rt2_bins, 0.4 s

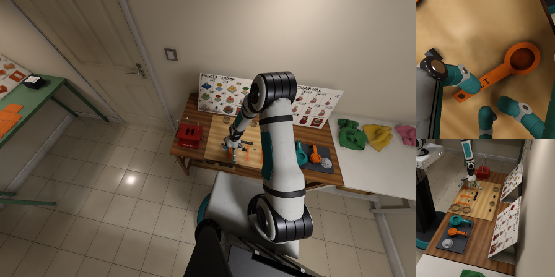R 450 181 43, 1 0 -100, -13 99 0, 29, tips 0 -22 133, 113 -37 129, 13 18 133, -13 18 133, -113 -37 129. Base. Camera 4 209 963, 45 14 -88, 31 -95 0

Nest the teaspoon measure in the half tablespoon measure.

0 128 127 126 128 128 128 208 128 128 128 128 128 128 128 128 128 128 128 128 128 128 128 128 128 128
